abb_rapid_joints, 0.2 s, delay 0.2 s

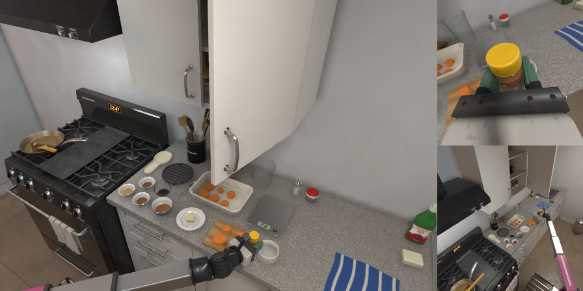R joints 51 99 217 237 60 -38 120, 732 -817 135, 94 -30 -18, -31 -95 0, 42. Camera 62 -1042 1098, 70 41 -58, 50 -86 0
MoveAbsJ [50.7,99.2,216.7,237.2,59.9,-37.9,119.8], vmax, fine, tool0;
g_MoveTo 42.0;

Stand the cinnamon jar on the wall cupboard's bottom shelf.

MoveAbsJ [46.3,102.3,214.2,234.2,55.6,-38.9,125.0], vmax, fine, tool0;
g_MoveTo 31.7;
